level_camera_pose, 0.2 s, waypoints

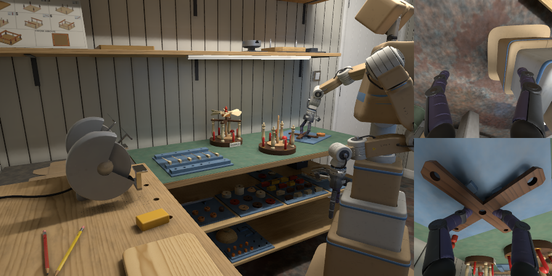R 664 450 1875, -28 96 -3, 15 1 -99, 35, tips 0 -27 144, 0 25 146. L 515 559 1035, 0 100 0, 55 0 84, 126, tips 0 75 146, 0 -74 147. Base. Camera 1263, 0 24 97, 100 1 0
R666612719472596497515501401035t500500500i500500500 L629640509500600500555500584126t500500500i500500500 B500500500

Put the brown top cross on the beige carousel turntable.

R665609718472596496515500401020t500526490i500459478 L628640509
